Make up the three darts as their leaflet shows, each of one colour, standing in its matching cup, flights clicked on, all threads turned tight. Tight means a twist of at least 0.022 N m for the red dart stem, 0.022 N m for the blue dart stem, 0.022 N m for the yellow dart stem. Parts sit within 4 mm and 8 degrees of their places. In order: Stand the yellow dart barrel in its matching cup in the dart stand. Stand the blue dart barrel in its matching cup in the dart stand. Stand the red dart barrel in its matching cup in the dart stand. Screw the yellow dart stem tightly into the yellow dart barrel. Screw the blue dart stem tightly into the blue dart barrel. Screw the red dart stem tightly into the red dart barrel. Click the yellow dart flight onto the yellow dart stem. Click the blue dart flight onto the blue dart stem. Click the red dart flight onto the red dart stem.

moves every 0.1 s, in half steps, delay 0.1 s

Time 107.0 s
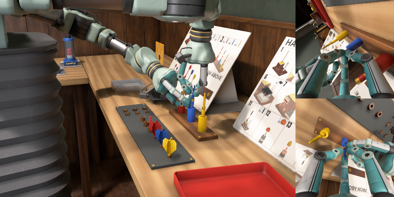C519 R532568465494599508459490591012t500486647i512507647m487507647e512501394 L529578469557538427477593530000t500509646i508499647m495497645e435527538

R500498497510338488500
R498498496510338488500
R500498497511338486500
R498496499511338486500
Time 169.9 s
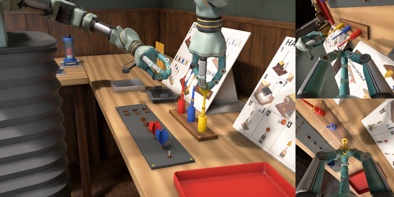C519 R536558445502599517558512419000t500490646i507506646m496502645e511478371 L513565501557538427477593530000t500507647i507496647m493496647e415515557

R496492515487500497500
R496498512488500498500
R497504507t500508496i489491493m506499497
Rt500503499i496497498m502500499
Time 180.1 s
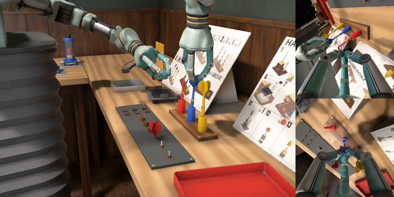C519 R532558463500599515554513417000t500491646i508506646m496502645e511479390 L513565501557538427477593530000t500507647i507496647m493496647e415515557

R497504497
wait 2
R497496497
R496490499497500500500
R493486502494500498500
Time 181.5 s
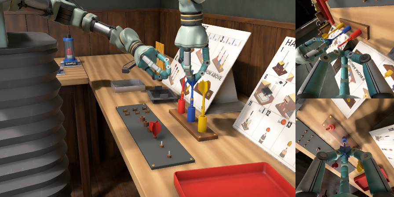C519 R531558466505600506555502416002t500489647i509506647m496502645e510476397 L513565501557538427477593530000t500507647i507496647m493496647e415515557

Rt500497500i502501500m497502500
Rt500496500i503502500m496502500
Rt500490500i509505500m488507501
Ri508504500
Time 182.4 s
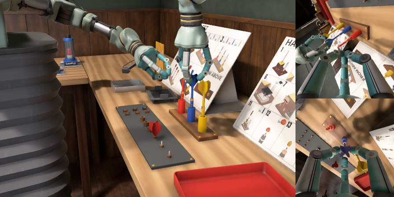C519 R530558466505600506555502416026t500478647i519511647m482510646e510476397 L513565501557538427477593530000t500507647i507496647m493496647e415515557

R489452488500502500500
R463446466499516502500
R434460439499532504500
R402482411498550506500
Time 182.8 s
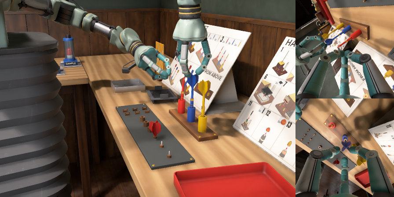C519 R528552463505600506552502414026t500478647i519511647m482510646e509473395 L513565501557538427477593530000t500507647i507496647m493496647e415515557

R385500395499560507500e499476412
R378526390497572507500e501496416
R385554397497578510500e505522433
R410588423495578509500
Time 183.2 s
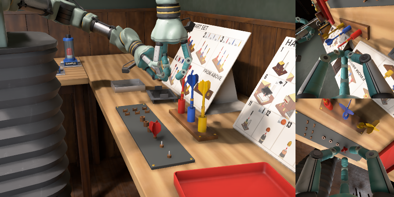C519 R511553448504600504522503402026t500478647i519511647m482510646e509468381 L513565501557538427477593530000t500507647i507496647m493496647e415515557

R442610451497572507500
R470606476496556505500
R488586490497540503500
R494552495499524502500
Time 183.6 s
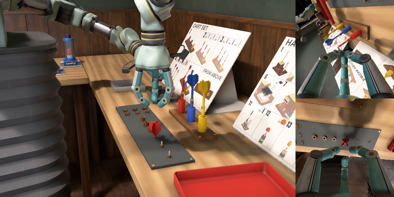C519 R502569440501600501485501401026t500478647i519511647m482510646e511477377 L513565501557538427477593530000t500507647i507496647m493496647e415515557

R497526497
hold
R498500499
hold
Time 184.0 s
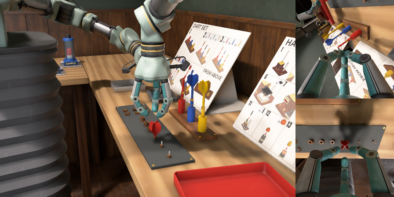C519 R502574439500600500477501403026t500478647i519511647m482510646e512482377 L513565501557538427477593530000t500507647i507496647m493496647e415515557

hold
R498520499499500502500
R498540499
R498554499
R498550499
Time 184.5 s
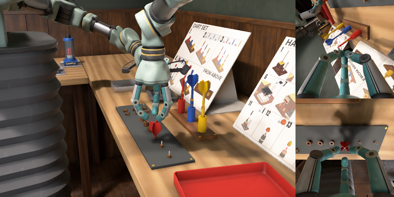C519 R502578439500600500477500403026t500478647i519511647m482510646e512484378 L513565501557538427477593530000t500507647i507496647m493496647e415515557

R498534499
hold
hold
Rt500505500i496498500m503499501
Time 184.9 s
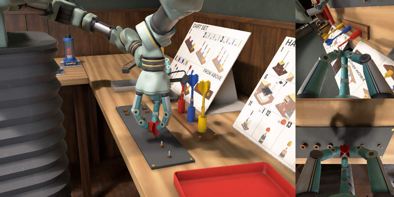C519 R502583439500600500477500403026t500478647i519511647m482510646e513489379 L513565501557538427477593530000t500507647i507496647m493496647e415515557

Rm503498501
Rt500506500i496497500m504498500
Rt500506500i496497500m505497500
Rt500505500i496497500m505497500
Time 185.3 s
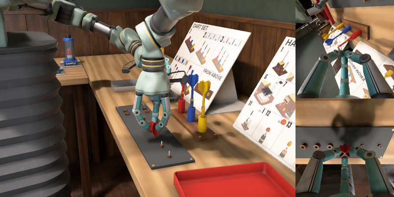C519 R502583439500600500477500403017t500484647i515508647m485509647e513489379 L513565501557538427477593530000t500507647i507496647m493496647e415515557

Rt500506500i495498500m505497500
Rt500506500i495498500m505497500
Rt500506500i495497500m505497500
Rt500500499i499499499m505497499
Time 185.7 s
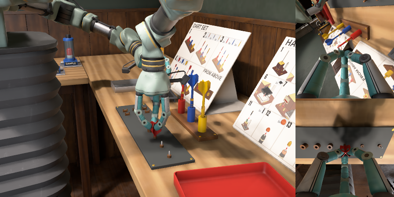C519 R502583439500600500477500403007t500490648i511508648m491505647e513489379 L513565501557538427477593530000t500507647i507496647m493496647e415515557

Rt500503498i497496498m502499499
Rt500508496i491493495m506496496
Rt500512494i487491492m510494493
Rt500514493i484490490m512493491
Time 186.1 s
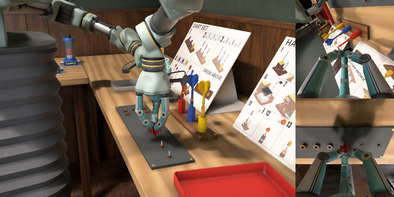C519 R502583439500600500477500403003t500491647i510507647m494503646e513489379 L513565501557538427477593530000t500507647i507496647m493496647e415515557

Rm511493492
Rt500509496i491492494m506496496
Ri491491494
hold
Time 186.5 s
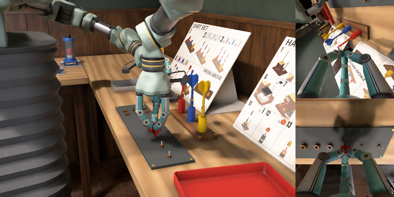C519 R502583439500600500477500403001t500492647i509508647m496503645e513489379 L513565501557538427477593530000t500507647i507496647m493496647e415515557

hold
R498484499
R498468499
R498446499503494500500t500510495m505495496
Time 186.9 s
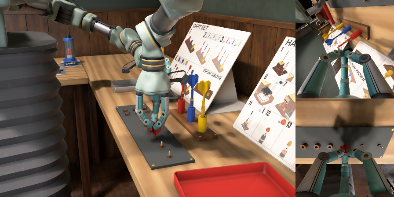C519 R502582439500600500477500403001t500491647i509507647m496503645e513488379 L513565501557538427477593530000t500507647i507496647m493496647e415515557

R497426497503486500500
R498394499506474499500
R500368503506464499500
R512354520507454501500
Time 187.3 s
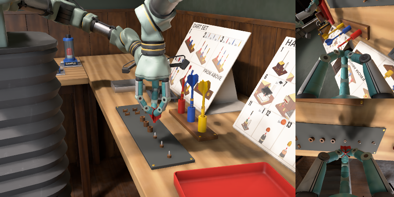C519 R502571439500600502485502401001t500491647i509507647m495503645e512482377 L513565501557538427477593530000t500507647i507496647m493496647e415515557

R526358544510448500500i490490494
R550390581510444500500i491490494m505495497
R569430612511446499500
R583466633510448498500
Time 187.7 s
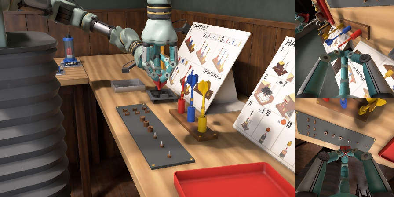C519 R507550447499600507513507401001t500491647i509507647m495503645e509469375 L513565501557538427477593530000t500507647i507496647m493496647e415515557

R588486643511452496500
R586496638511454496500t500511494i490489493m506494496
R577502628509456495500t500512494i489488492m507493495
R559514599509462495500t500513493i487488491m508493494
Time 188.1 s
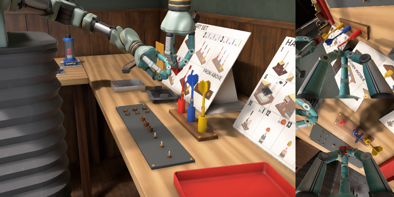C519 R522548472497599512540512409001t500491647i509507647m496503645e509472397 L513565501557538427477593530000t500507647i507496647m493496647e415515557

R539526567507470495500
R521524535505482497500m508493494
R509516515t500512494i490489493m506494496
Rt500510495i492490494m504495497
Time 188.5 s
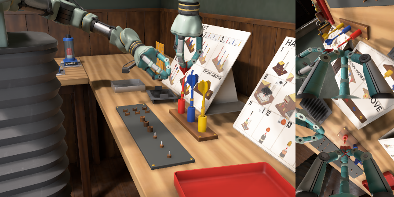C519 R527551481497599514552513415001t500491647i509507647m496503645e508477406 L513565501557538427477593530000t500507647i507496647m493496647e415515557

hold
R497498497501500498500m504495497
R497498497
hold
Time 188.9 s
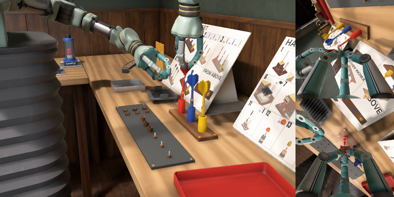C519 R527552481497599514552514416001t500491647i509507647m495503645e508478406 L513565501557538427477593530000t500507647i507496647m493496647e415515557

hold
R496504502494496498500
R493510505490494497500
R492516507488494496500
R495518503
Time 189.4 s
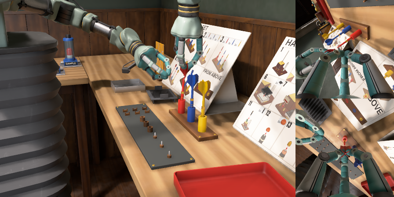C519 R527553482498599513554512417001t500491647i509507647m495503645e507478408 L513565501557538427477593530000t500507647i507496647m493496647e415515557

R494520501
R497520497
R497520497
R497522497
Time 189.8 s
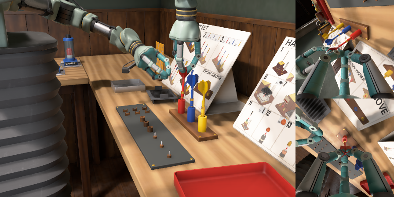C519 R526556482499600509555508417001t500491647i509507647m495503645e506479411 L513565501557538427477593530000t500507647i507496647m493496647e415515557

Rt500512494i491488493m505494496
Rt500513493i489487492m506493495
Rt500514493m507493495
hold
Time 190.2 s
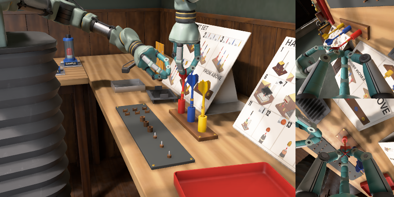C519 R526557482500600509555508417001t500491647i509507647m495503645e507480411 L513565501557538427477593530000t500507647i507496647m493496647e415515557

R498506496
Rt500514492
R498504496
R497498497
R497490497498500499500
R492488501497500495500
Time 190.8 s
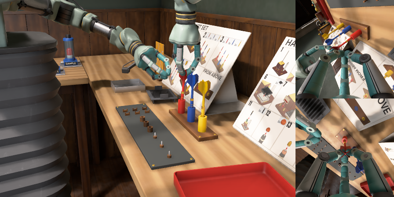C519 R526558482500600509555508417000t500492647i509507647m496503645e507480411 L513565501557538427477593530000t500507647i507496647m493496647e415515557

R489488504492500491500t499512493i491488493m504494496
R488494506t499511495i493489495m502496498
R492500504494500495500t500508496i494493496m502497498
R494504501t500503499i498497499m501499500
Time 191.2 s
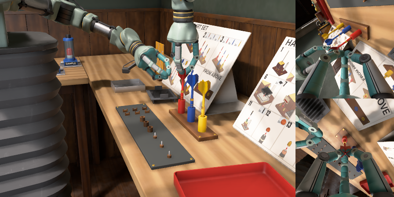C519 R525557483503600506555504417001t500491647i509507647m495503645e505478414 L513565501557538427477593530000t500507647i507496647m493496647e415515557

Rt500499500i501500500m499500500
Rt500498500i502501500m498501500
Rt500497499i503501499m497501499
Rt500496500i504502500m496502500
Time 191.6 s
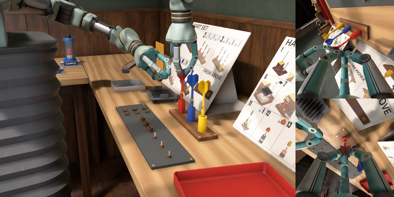C519 R525558484504600505555502417004t500489648i510508647m494504646e505478415 L513565501557538427477593530000t500507647i507496647m493496647e415515557

Rt500488499i511505500m489506501
hold
Rt500494500i505502500m492505501
Rt500499500i500499500
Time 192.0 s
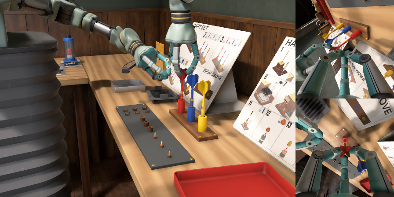C519 R525558484504600505555502417025t500478646i519512647m485509646e505479415 L513565501557538427477593530000t500507647i507496647m493496647e415515557

Rm498501500
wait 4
R499496494
hold
hold
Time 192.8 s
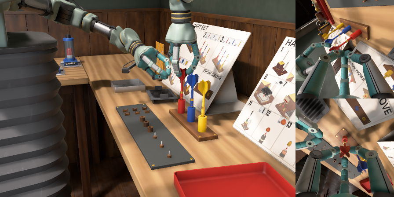C519 R525558484504600505555502417026t500478647i518511647m482510646e505479415 L513565501557538427477593530000t500507647i507496647m493496647e415515557

hold
hold
R498476496t500499500i502501500m498501500 L495490503t500501500i499501499m500500499
R498452496t500496500i504502500m496502500 L488482511t500521503i517490503m483490503
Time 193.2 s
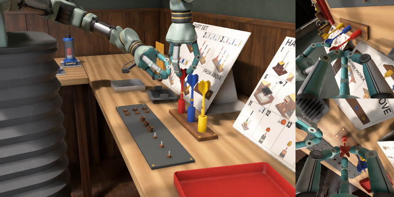C519 R525558483504600505555502417026t500478647i518511647m482510646e505478415 L513565501557538427477593530000t500507647i507496647m493496647e415515557

R498422499t500488500i511506500m489506501 L481470521t500542502i534480502m467481502
R498402499496500502500t500481500i517510500m483510501 L474462526t500543499i536479500m464480500
R500386500495500503500t500476500i522513500m478513500 L472460532i530483497m470483497
R500382503493500505500t500475500i523513500m477513500 L473462530t500514497
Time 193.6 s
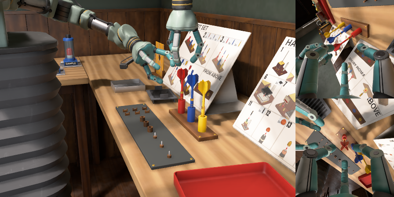C519 R525546483503600504555501417056t500463647i531518647m469518647e504473414 L510561505557538427477593530074t500549648i537478649m463478649e412513559

R503396503493500505500 L477468525
R503418503i509505499 L482474516
R502448501497500503500 L490482510
L495488503
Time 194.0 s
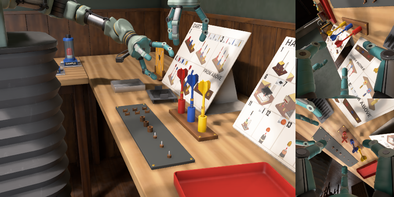C519 R526531484501600501555500417098t500442647i550529647m451528647e500464417 L507556509557538427477593530099t500557646i550471647m450471646e408509562

hold
hold
hold
hold
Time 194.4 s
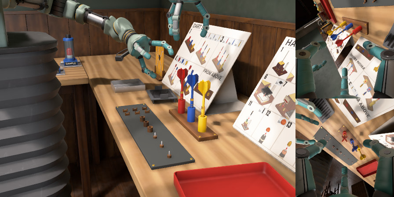C519 R526529485500600500555500417100t500442647i550529646m450529647e499463418 L506556509557538427477593530099t500558646i550471646m450471646e407508562

hold
hold
L498496496
hold
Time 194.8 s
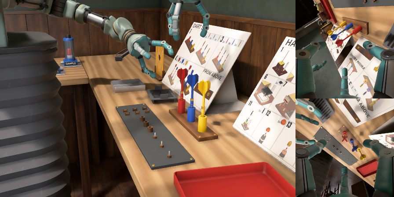C519 R526529485500600500555500417100t500442647i550529646m450529647e499463418 L506556509557538427477593530099t500558646i550471646m450471646e407508562

hold
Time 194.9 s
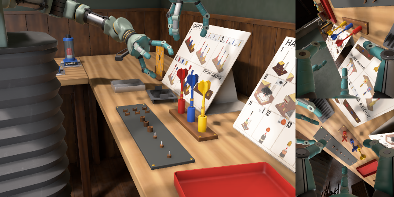C519 R526529485500600500555500417100t500442647i550529646m450529647e499463418 L506556509557538427477593530099t500558646i550471646m450471646e407508562

hold
hold
hold
hold
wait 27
done
